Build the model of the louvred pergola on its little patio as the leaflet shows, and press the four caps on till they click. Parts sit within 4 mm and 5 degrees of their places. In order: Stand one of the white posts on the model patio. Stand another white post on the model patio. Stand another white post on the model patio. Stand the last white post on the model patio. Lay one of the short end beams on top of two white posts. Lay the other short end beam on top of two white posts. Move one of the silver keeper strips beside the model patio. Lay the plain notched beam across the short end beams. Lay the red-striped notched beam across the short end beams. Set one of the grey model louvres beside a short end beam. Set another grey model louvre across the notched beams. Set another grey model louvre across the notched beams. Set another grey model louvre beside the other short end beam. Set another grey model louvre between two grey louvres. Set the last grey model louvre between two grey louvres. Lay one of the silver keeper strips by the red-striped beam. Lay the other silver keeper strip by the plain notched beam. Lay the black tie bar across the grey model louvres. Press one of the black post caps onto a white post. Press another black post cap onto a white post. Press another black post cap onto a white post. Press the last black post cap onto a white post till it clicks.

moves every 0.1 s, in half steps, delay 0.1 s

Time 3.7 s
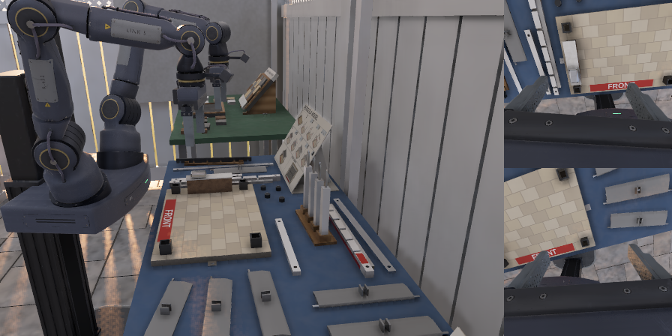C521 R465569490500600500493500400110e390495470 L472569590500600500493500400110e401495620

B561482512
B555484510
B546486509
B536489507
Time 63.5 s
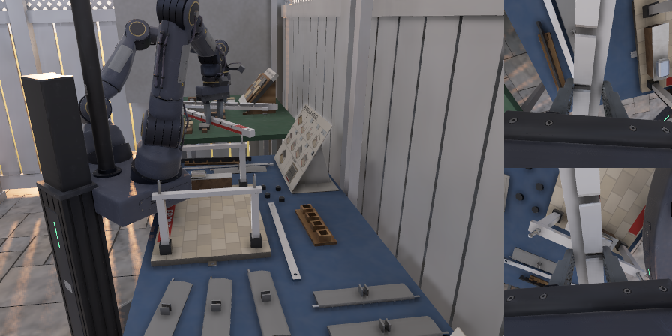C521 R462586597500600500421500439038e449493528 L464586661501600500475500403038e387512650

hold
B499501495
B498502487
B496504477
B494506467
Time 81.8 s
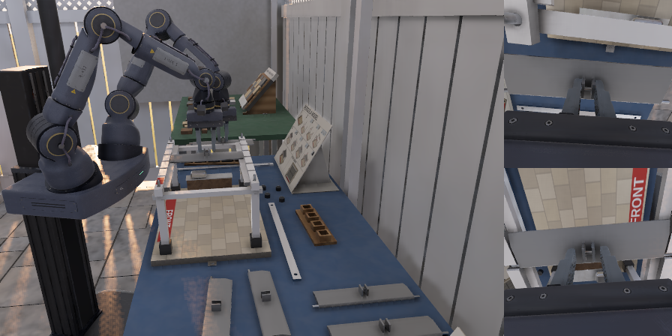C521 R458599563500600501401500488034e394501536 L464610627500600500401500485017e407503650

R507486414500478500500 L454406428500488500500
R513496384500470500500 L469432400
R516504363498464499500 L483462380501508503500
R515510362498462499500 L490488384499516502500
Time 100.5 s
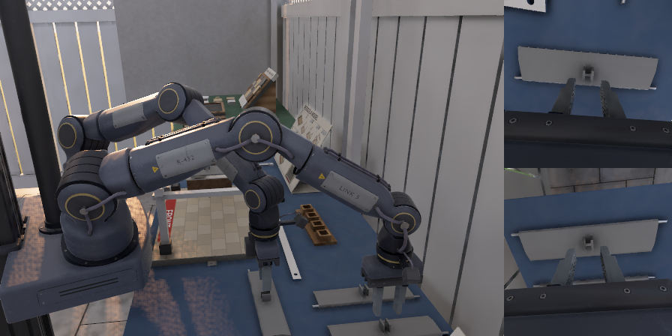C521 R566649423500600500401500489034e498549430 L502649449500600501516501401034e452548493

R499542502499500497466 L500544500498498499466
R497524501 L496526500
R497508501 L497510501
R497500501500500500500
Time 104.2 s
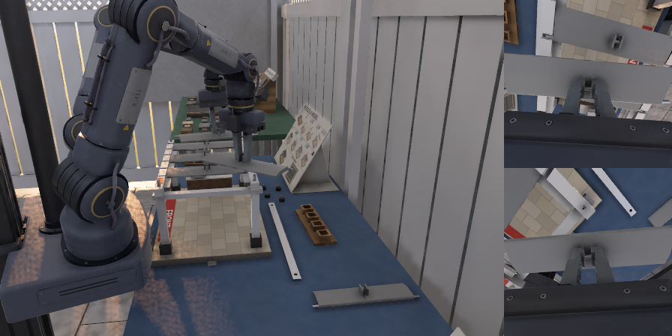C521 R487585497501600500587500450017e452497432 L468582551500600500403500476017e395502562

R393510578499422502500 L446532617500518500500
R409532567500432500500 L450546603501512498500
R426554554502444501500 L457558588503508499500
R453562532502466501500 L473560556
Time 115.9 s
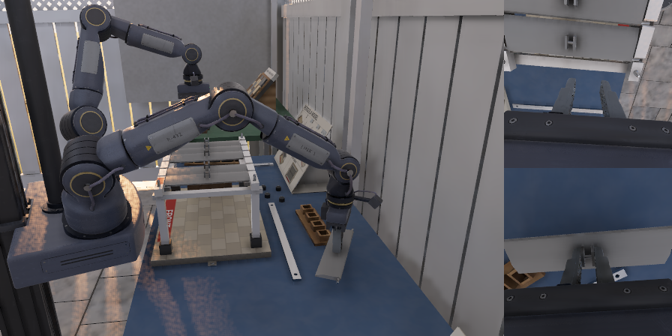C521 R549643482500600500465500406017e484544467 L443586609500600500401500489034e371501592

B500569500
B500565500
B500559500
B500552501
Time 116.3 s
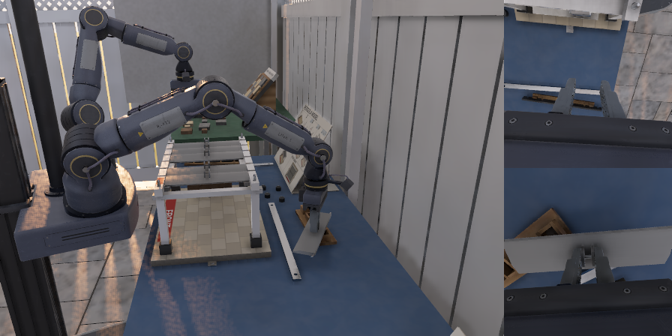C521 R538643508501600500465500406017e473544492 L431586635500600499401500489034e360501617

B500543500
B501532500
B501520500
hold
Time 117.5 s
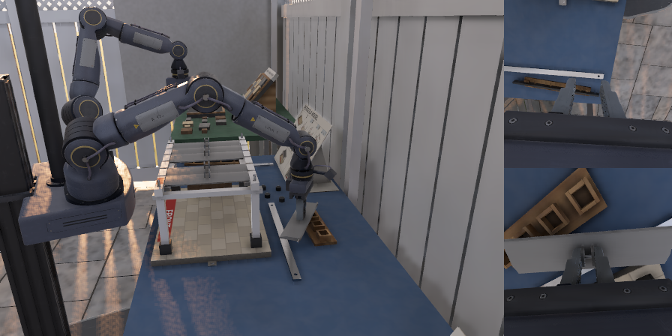C521 R531643524500600500466500406017e465544511 L425586650500600500401500488034e352501636

R485436505500476500500 L529546526500464500500
R476402509500464500500 L543572542500444500500
R469384509500454500500 L554588551500432500500
R462370512500448500500 L558598555500424500500
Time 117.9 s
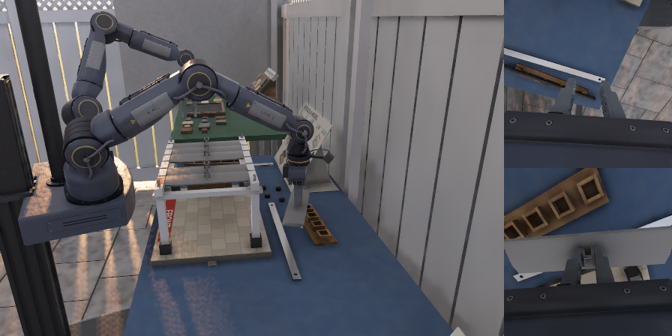C521 R528629525501600501484501401017e461536510 L432597657500600499408499460034e359505641

R457374514499446502500 L559598554503424499500
R447376519499442502500 L561600555503422499500
R436384522499438502500 L560602552501422498500
R418394528500434500500 L559606554501420498500
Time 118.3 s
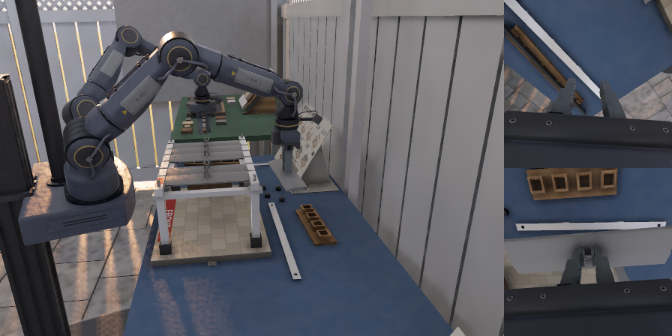C521 R519604529500600500524500403017e451519506 L444618668499600500442499418034e377518649

R403412533500432500500 L555606552501424498500
R393436539499430502500 L550600546502430501500
R385452545499424502500 L545598541500434500500
R385472545499422502500 L535578530501450498500
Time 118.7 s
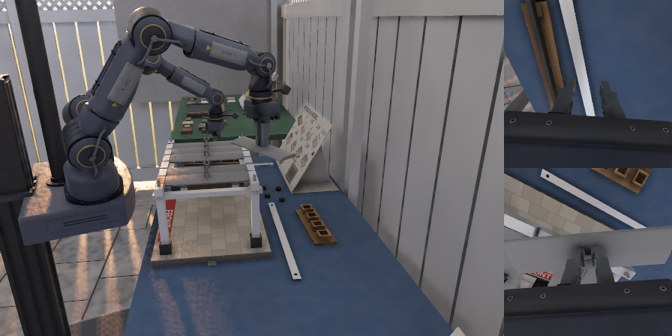C521 R500587537500600500567500426017e436505500 L456639678499600499491499400034e393536652

R387486542500422500500 L521556519501468498500
R387506533500424500500 L509526508501486498500
R384524526499424502500
R391542519499428502500 L500498500
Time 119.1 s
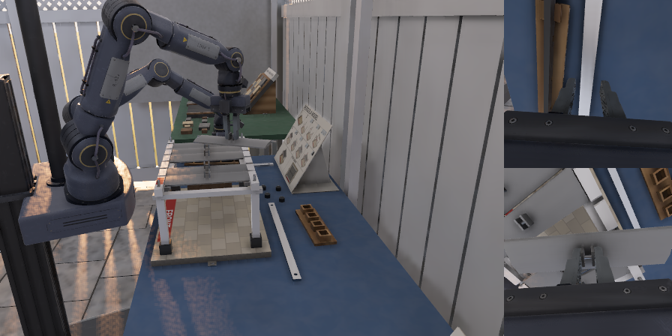C521 R477586545501600500596499472017e425499495 L460650681499600499511499401034e400549653

R405552511501440503500
R434554505502460501500
R462546501500480500500
R484528500500492500500
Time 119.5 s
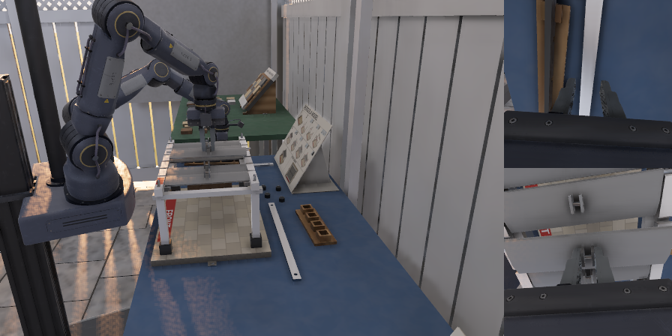C521 R460597548500600500600500509017e421497492 L460650681500600499511499401034e400549653

hold
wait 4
R499500497
hold
hold
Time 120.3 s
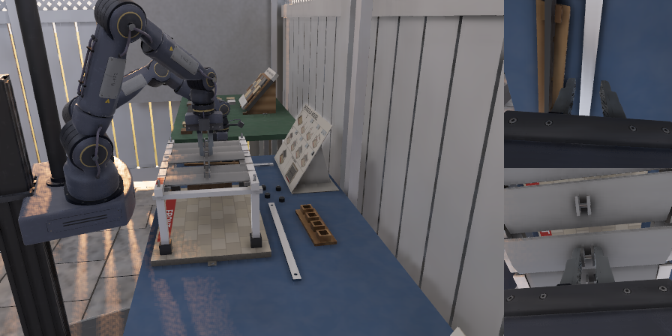C521 R459599548500600500599500511017e422498493 L460650681500600499511499401034e400549653

hold
R498500499
R498504499
R498508499500498500500
R499510497
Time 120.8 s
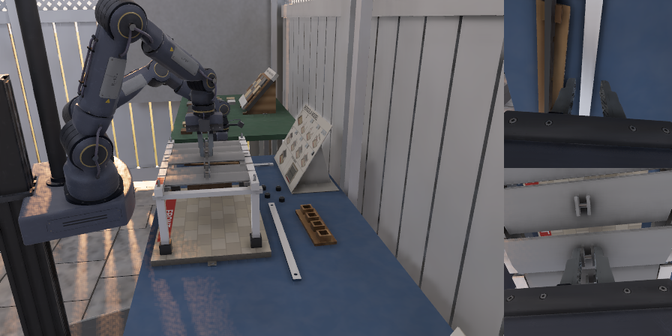C521 R459600548500600500599500511017e422498493 L460650681500600499511499401034e400549653

R498510496
R498510496
R498510499
R498508499
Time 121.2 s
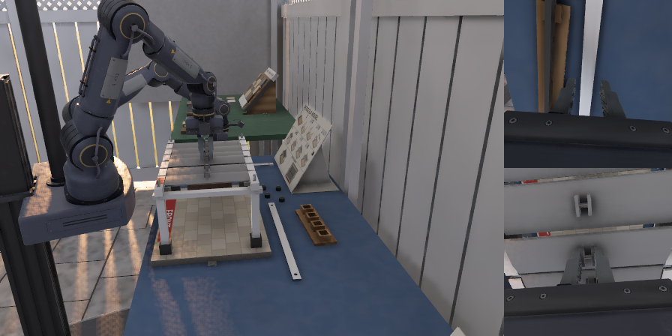C521 R459603547500600500599500512017e423498494 L460650681500600499511499401034e400549653

R498504499
hold
hold
R498500499500500500517 L498522499503498499500
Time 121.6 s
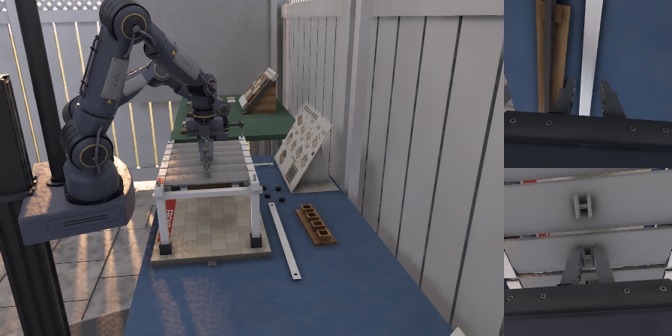C521 R459604547500600500599500512017e424498495 L460650681500600499511499401034e400549653

R498502499 L500546500
L499554497
L500542500500500500466
L498524499
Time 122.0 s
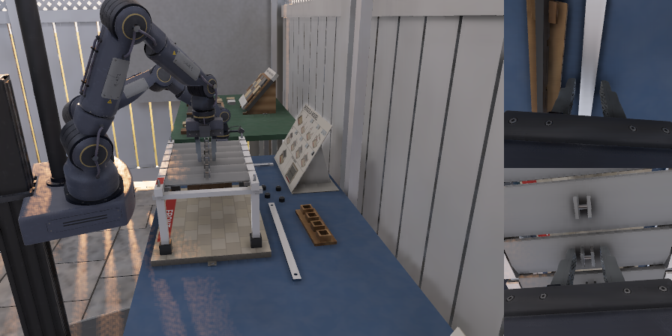C521 R459604548500600500599500512034e424499495 L460658681500600500512500401034e402553653

L498510499
hold
R499500497
hold
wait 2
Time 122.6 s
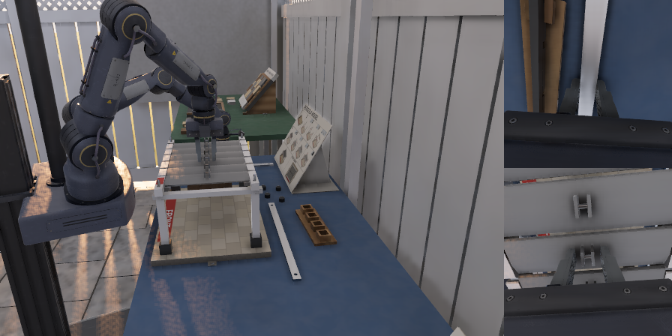C521 R459604547500600500599500512034e424499495 L460661681500600500512500401021e403556653

hold
R498472499 L498476499
R501448498 L498452496
R518444492 L498430492501502498500
R542462483 L495426481500504500500
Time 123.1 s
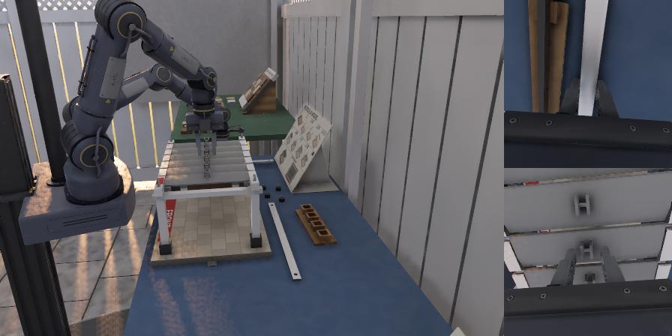C521 R460598547500600500599500512034e422498493 L460655681500600500512500401021e402553653

R584478473 L492412463500510500500
R614488465 L488398442500514500500e468414479
R629498460 L486390426500518500500e463408473
R631506457501502498500 L484386418500520500500
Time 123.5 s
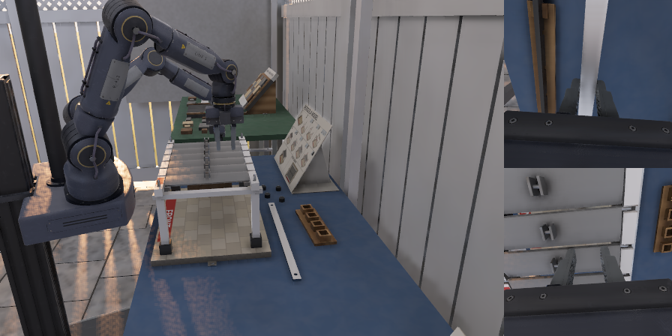C521 R478593542500600500599501512034e426500493 L458636673500600501504501400021e397537650

R628522453 L481388414499522502500
R624538453 L479392411499524502500
R611556454 L478396408499528502500
R593566458 L478402403500530500500
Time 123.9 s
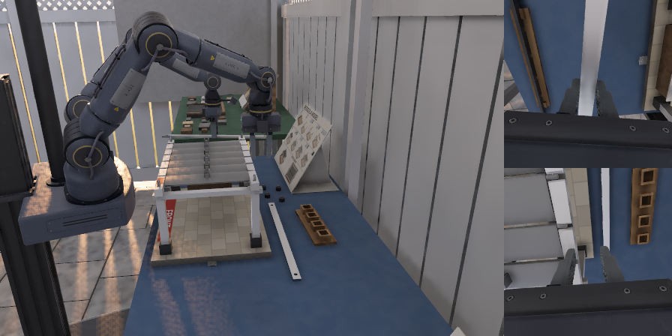C521 R505599532499600500599501511034e440508496 L454614655500600501487501401021e388519642

R564564466 L475410397500532500500
R541554478 L472416388498536499500
R517528491 L469432384497540501500
L467442376499546502500
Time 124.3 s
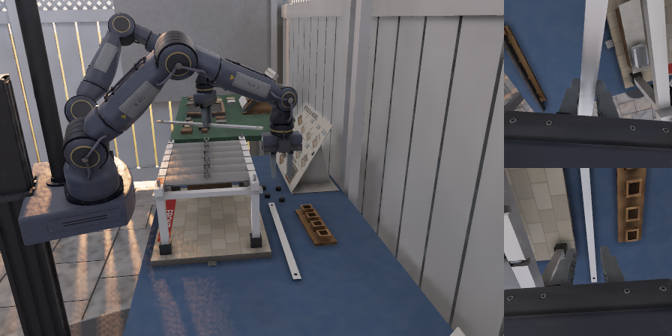C521 R517611526500600500599500511034e451519497 L449597634501600501464501407021e378507634

L466460370499550502500
L464474369500552500500
L464488369500552500500
L463496366500552500500
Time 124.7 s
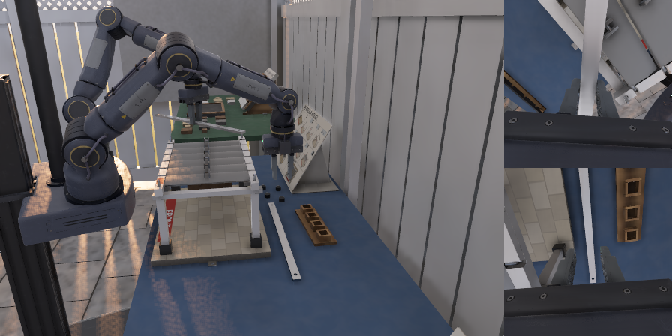C521 R517611526500600500599500511034e452520497 L442590608500600501434501425021e372501628

L463504366499552502500
L462508368497550501500
L462512368497550501500
L463512371500546500500
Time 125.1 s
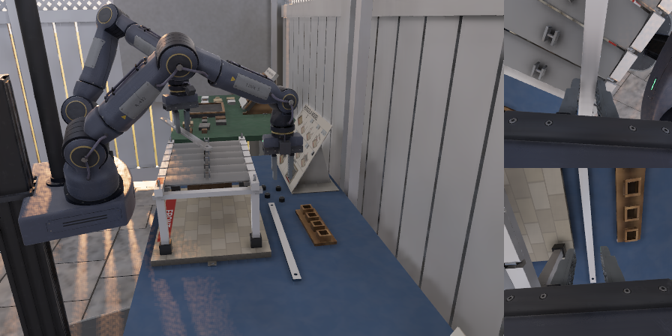C521 R517611526500600500599500511034e452520497 L434591580500600500411500454021e375500622

L464516374500544500500e553512462
L467518387498538499500
L476520416497528501500
L483518443499518502500
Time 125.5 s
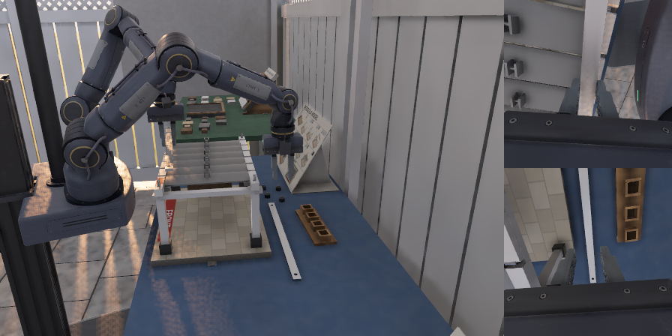C521 R517612526500600500599500511034e452520497 L427595556500600501401500483021e384502614

L490512473500510500500
L493504491
hold
hold
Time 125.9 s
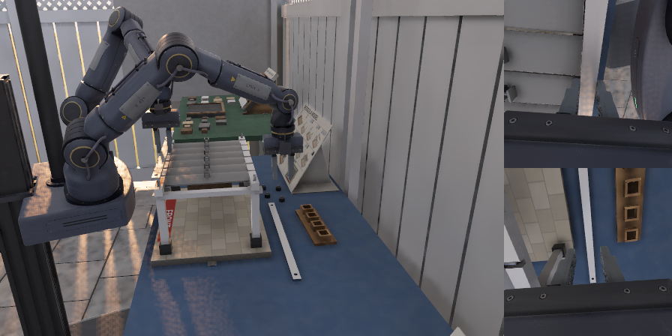C521 R517611526500600500599500511034e452520497 L426597550500600501401500489021e389503609

hold
hold
R496498502 L499498502
L498498503
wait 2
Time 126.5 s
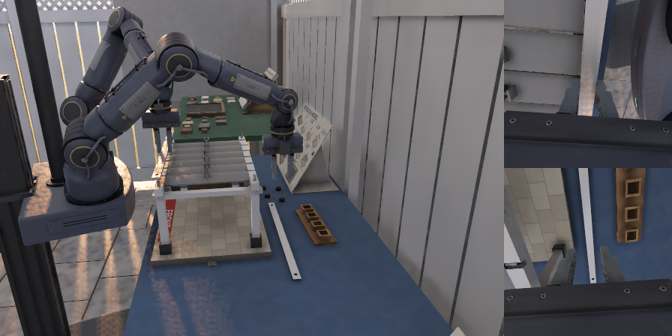C521 R517612526500600500599500511034e452520497 L426597551500600501401500489021e389503609

hold
R497526501
R497554501
R497578501
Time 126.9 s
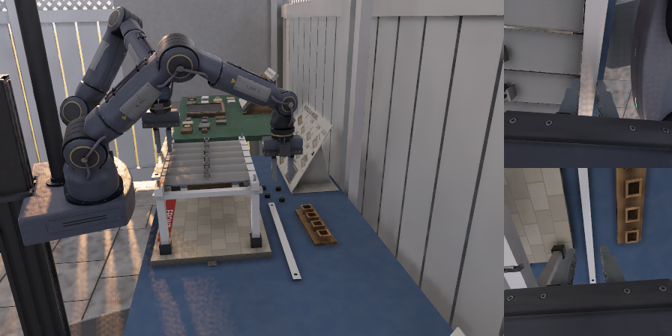C521 R517615526500600500599500511034e452521497 L426597551500600501401500489021e389503609

R497582501
R496586500
R497586501
R497586501
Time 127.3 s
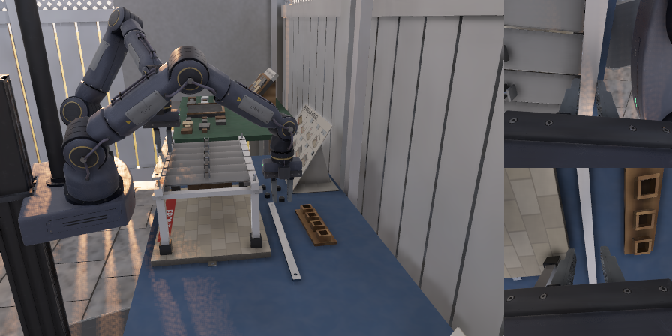C521 R517633526500600500599500511034e458528499 L426597551500600501401500489021e389503609

R499586502
R497588501
R497582501
R497570501
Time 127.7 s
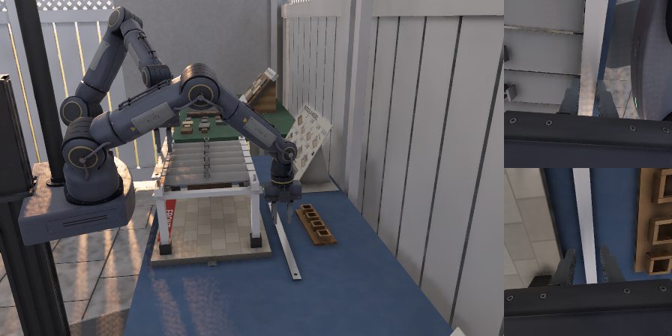C521 R517651526500600500599500511034e463538501 L426597551500600501401500489021e389503609

R499552502500500500466
R499526502
R497510501
hold
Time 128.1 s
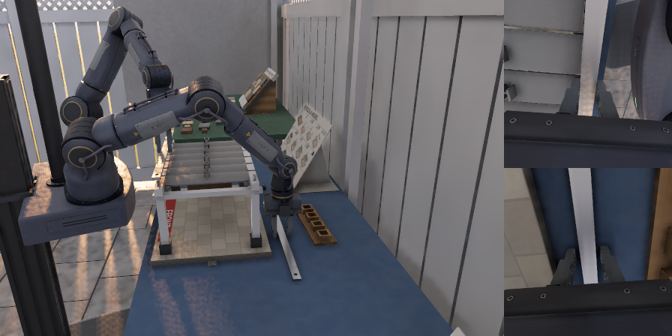C521 R517660526500600500599500511034e467546502 L426597551500600501401500489021e389503609

hold
hold
hold
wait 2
R499472502
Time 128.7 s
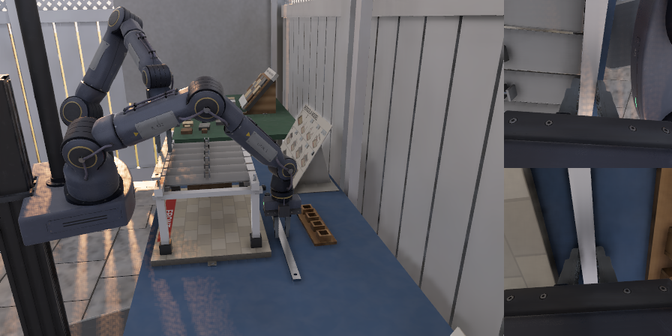C521 R517661526500600500599500511022e467546502 L426597551500600501401500489021e389503609

R499448502
R498424503
R496412507500502500500
R498388520500506500500
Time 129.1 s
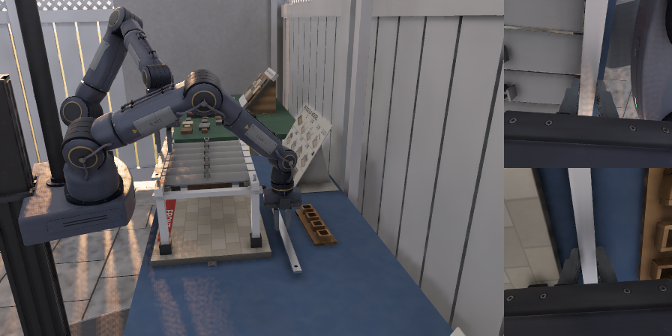C521 R517652526500600500599500511022e464541501 L426597551500600501401500489021e389503609

R496374535500508500500
R489368549500508500500
R481372559500508500500
R468378565
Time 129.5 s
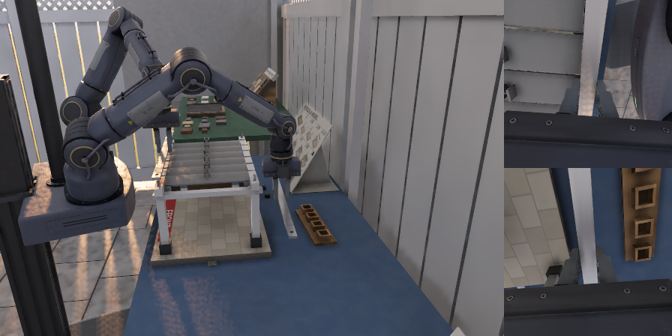C521 R516628533500600500600500506022e457527502 L426597551500600501401500489021e389503609

R455384568500500500500
R440398569500494500500
R431410566500490500500
R426436554500490500500
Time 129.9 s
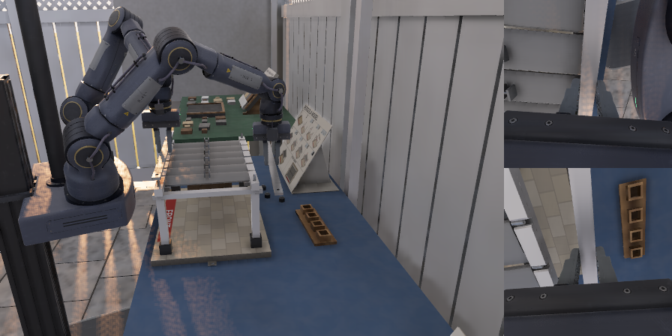C521 R508605547500600500600500505022e448516506 L426597551500600501401500489021e389503609

R427460545500492500500
R436486534
R447502527
R471506513
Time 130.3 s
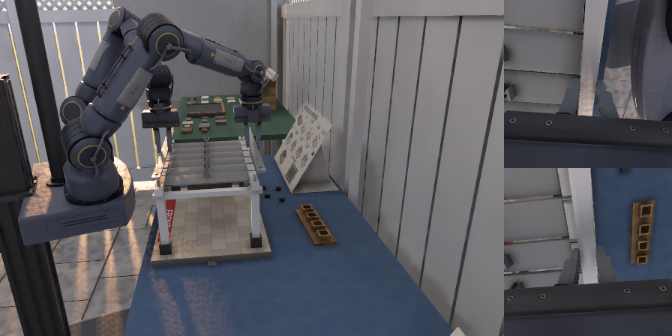C521 R494596557501600500599499511022e440509507 L426597551500600501401500489021e389503609

R488502504
hold
hold
R497498501
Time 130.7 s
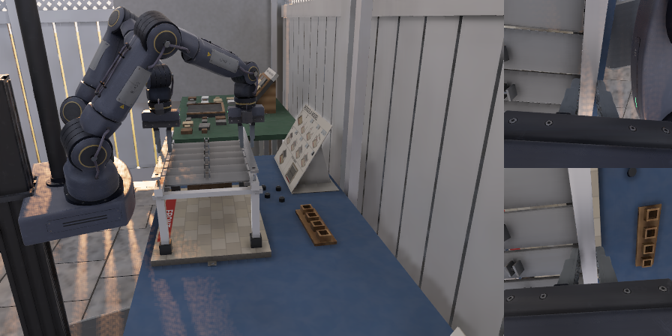C521 R491597558500600500599500511022e439508507 L426597551500600500401500489021e389503609

R497502501500498500500 L497500501
R497508501 L500504500498498499500
R497510501 L500508500
R497510501 L497510501
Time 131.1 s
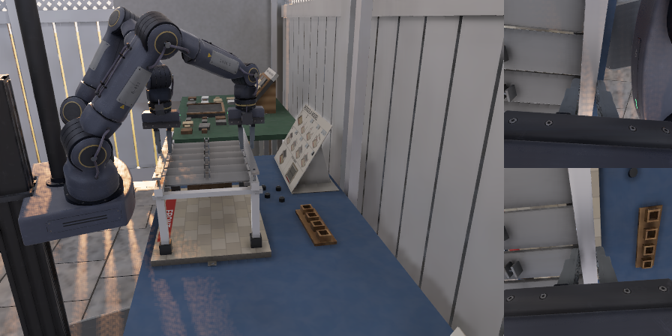C521 R491598558500600500599500512022e439508507 L426598551500600500401500488021e389503610

R497508501 L497510501
R498508499 L497510501
R500508500 L497510501
R497506501
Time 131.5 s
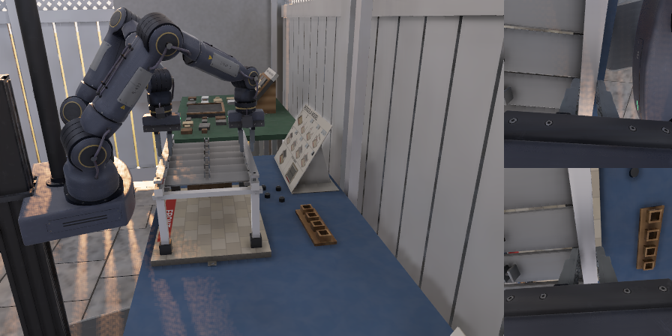C521 R491601558500600500599500511022e440509508 L426601551500600500401500488021e390504609

hold
hold
hold
hold
R498506499 L498508499
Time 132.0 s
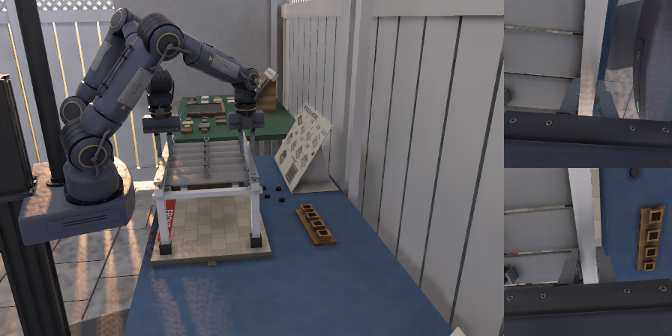C521 R491602559500600500599500511022e440509508 L426601551500600500401500488021e390504609

R498514499500500500513 L498518499500500500513
R498514499 L497516501
L497506501
hold
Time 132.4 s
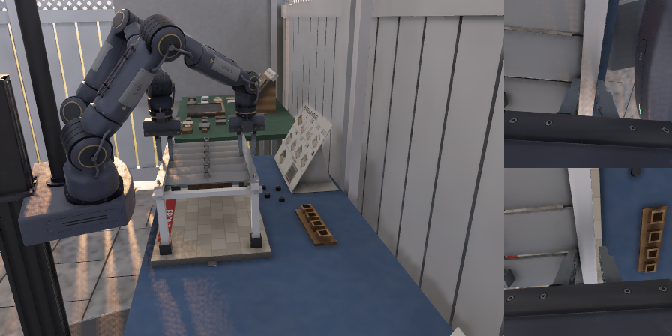C521 R491604558500600500599500511034e441510509 L426604551500600500401500488021e392505608

hold
R497500501
hold
hold
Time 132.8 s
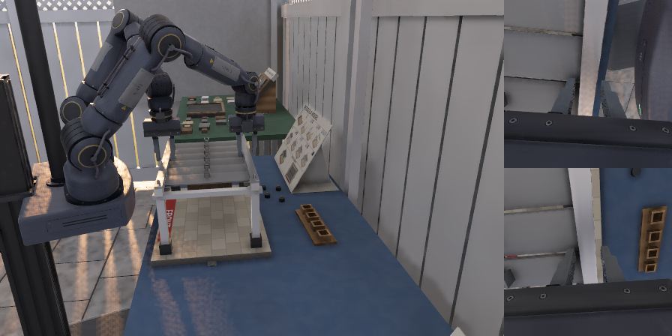C521 R491604558500600500599500511035e441510509 L426604551500600500401500488034e392505608

hold
R499472502 L497478501
R506452506500498500503 L495458509500500500489
R530454527500494500500 L485452537500496500500
R555478549500492500500 L477458575500492500500
